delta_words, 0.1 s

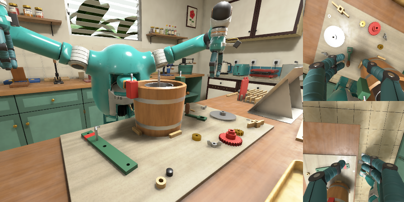R -413 9 421, -1 100 2, -66 -2 76, 38, tips 0 -28 146, 12 27 146, -12 27 147. L 269 56 620, 0 100 0, -56 0 -83, 42, tips 0 30 146, 12 -29 147, -12 -29 147. Base. Camera 296, 0 28 96, 100 0 0

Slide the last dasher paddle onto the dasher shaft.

R right 0 open 1t500500500i500500500m500501500 L right 48 down 35 near 12 ccw 13 open 1t500500500i500500500m500500500 B500500500
